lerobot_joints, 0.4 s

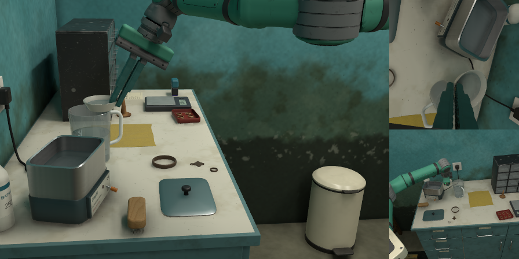R joints -71 87 89 85 -61 -79 24, 701 439 191, 31 37 -88, 57 66 48, 4. Camera -44 1097 474, 57 -74 -34, -79 -62 2
{"j1.pos": -71.4, "j2.pos": 87.2, "j3.pos": 88.8, "j4.pos": 85.3, "j5.pos": -61.4, "j6.pos": -78.7, "j7.pos": 24.3, "grip.pos": 3}

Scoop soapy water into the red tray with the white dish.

{"j1.pos": -69.7, "j2.pos": 86.8, "j3.pos": 88.6, "j4.pos": 92.0, "j5.pos": -63.6, "j6.pos": -75.6, "j7.pos": 33.1, "grip.pos": 2}
